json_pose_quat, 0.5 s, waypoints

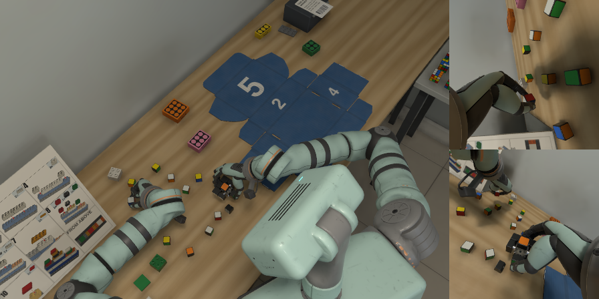R 456 -33 80, -9 26 -96, 95 32 0, 50, tips 9 9 104, 20 70 105, 6 72 105. L 567 198 48, 24 60 -77, -93 37 0, 6, tips 14 -27 105, 13 -53 105, 6 -38 53. Base. Camera -49 246 1185, 47 -26 -84, -49 -87 -1
{"right": {"position": [0.456, -0.033, 0.080], "rotation": [0.114, -0.579, -0.803, -0.082], "gripper": 0.050, "thumb": [0.009, 0.009, 0.104], "index": [0.020, 0.070, 0.105], "middle": [0.006, 0.072, 0.105]}, "left": {"position": [0.567, 0.198, 0.048], "rotation": [0.282, -0.526, 0.779, 0.193], "gripper": 0.006, "thumb": [0.014, -0.027, 0.105], "index": [0.013, -0.053, 0.105], "middle": [0.006, -0.038, 0.053]}, "base": [0.000, 0.000, 0.000]}

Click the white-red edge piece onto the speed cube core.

{"right": {"position": [0.468, -0.026, 0.085], "rotation": [0.121, -0.578, -0.802, -0.087], "gripper": 0.035, "thumb": [0.014, 0.051, 0.091], "index": [0.018, 0.048, 0.101], "middle": [0.005, 0.051, 0.100]}, "left": {"position": [0.567, 0.199, 0.047], "rotation": [0.281, -0.526, 0.779, 0.193], "gripper": 0.000, "thumb": [0.015, -0.038, 0.102], "index": [0.015, -0.042, 0.102], "middle": [0.006, -0.037, 0.053]}}
